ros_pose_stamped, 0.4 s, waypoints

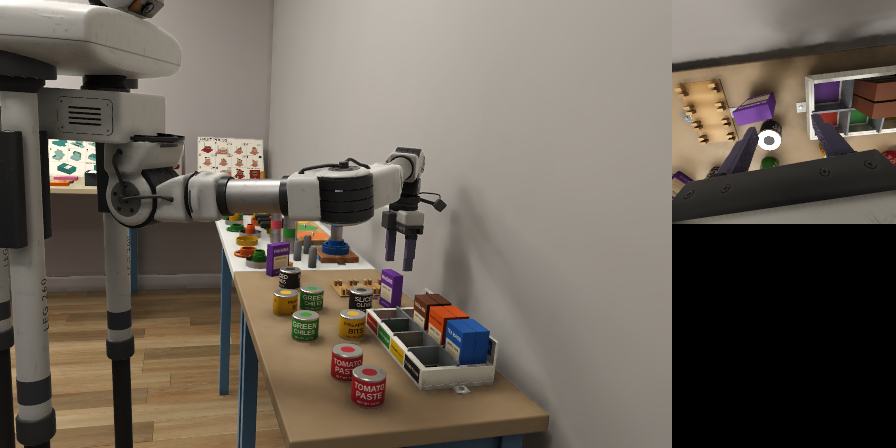R 716 276 131, -1 0 -100, 43 -90 0, 74. Base. Camera 621 -958 452, -4 98 -20, 100 6 6
pose: {position: {x: 0.7155, y: 0.2755, z: 0.1310}, orientation: {x: -0.976, y: -0.220, z: 0.004, w: 0.000}}
gripper: {position: 0.0740}
base: {forward: 0.0000, left: 0.0000, turn_left: 0.000}

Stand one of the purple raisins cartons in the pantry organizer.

pose: {position: {x: 0.7015, y: 0.3200, z: 0.1287}, orientation: {x: -0.972, y: -0.235, z: 0.001, w: 0.001}}
base: {forward: -0.0001, left: 0.0001, turn_left: 0.000}
